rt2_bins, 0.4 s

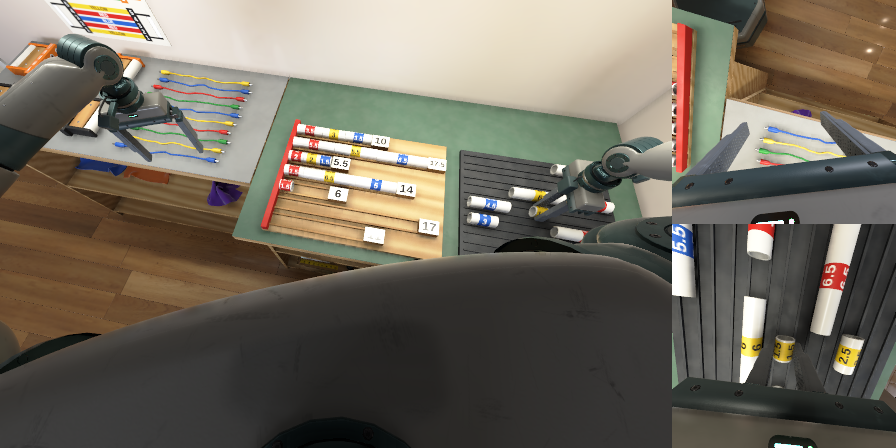R 303 -673 835, 0 0 -100, -92 38 0, 32. L 648 328 948, 0 0 -100, 0 100 0, 128. Base. Head -12 68. Camera 111 -14 1533, 37 -8 -93, -21 -98 0

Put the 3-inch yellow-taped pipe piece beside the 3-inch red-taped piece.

0 136 153 170 128 128 128 212 128 128 128 128 128 128 0 128 128 128 128 128
